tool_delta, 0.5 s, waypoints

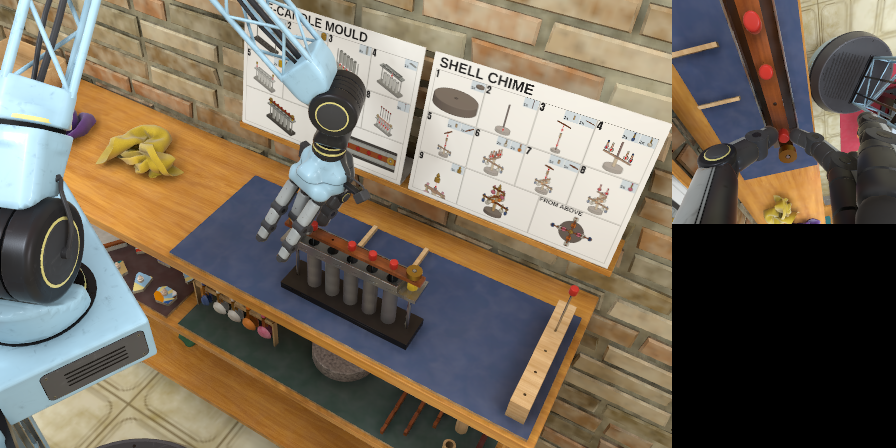R -27 868 898, -14 99 3, -73 -8 -67, 14, tips 0 -20 175, 30 103 173, 0 17 178, -30 103 173. Camera 1078, 1 70 72, 100 -1 0

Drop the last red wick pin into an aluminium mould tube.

R576470462500500500519t500490500i500515489m500510500r500515489
